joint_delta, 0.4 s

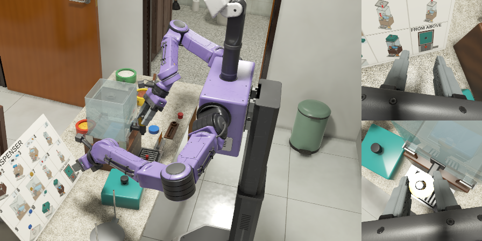R joints 107 24 85 130 49 80 48, 366 66 233, 40 36 -84, 66 -75 0, 37. L joints 143 86 23 121 65 38 6, 531 315 157, 64 -30 -71, -42 -91 0, 40. Torso joints 817. Base. Camera -56 1389 1206, 16 -80 -57, -97 -23 5

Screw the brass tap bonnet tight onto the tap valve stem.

R565314483393452776847498 L499499500499501499500500 B500500500
